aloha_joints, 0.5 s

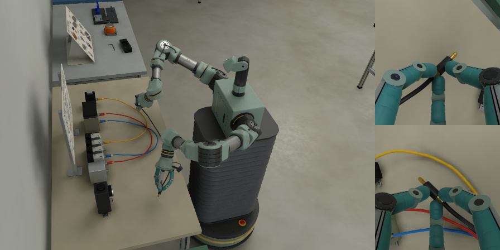R joints 117 38 -124 120 -143 115 101, 495 -310 90, 30 -54 -79, -39 68 -62, 11, tips 0 -20 147, 11 4 146, -9 3 146. L joints 117 37 -125 119 -142 113 101, 499 307 88, 30 53 -79, 41 68 61, 11, tips 0 20 146, 10 -4 145, -9 -4 146. Torso joints 299. Base. Camera 725 1286 1400, -24 -70 -67, -96 27 6
[2.047, 0.645, -2.176, 2.079, -2.478, 1.974, 1.757, 0.08, 0.000, 0.020, 0.146, 0.010, -0.004, 0.145, -0.009, -0.004, 0.146, 2.041, 0.659, -2.160, 2.097, -2.504, 2.013, 1.754, 0.08, 0.000, -0.020, 0.147, 0.011, 0.004, 0.146, -0.009, 0.003, 0.146, 0.299, 0.000, 0.000, 0.000]

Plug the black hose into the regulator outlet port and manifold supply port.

[2.068, 0.858, -2.192, 2.003, -2.508, 1.633, 1.377, 0.00, 0.000, 0.020, 0.146, 0.000, -0.003, 0.141, -0.001, -0.004, 0.142, 1.974, 0.416, -2.032, 1.944, -2.449, 1.854, 1.616, 0.00, 0.000, -0.020, 0.147, 0.003, 0.004, 0.144, 0.000, 0.001, 0.142, 0.299, 0.000, 0.000, 0.000]
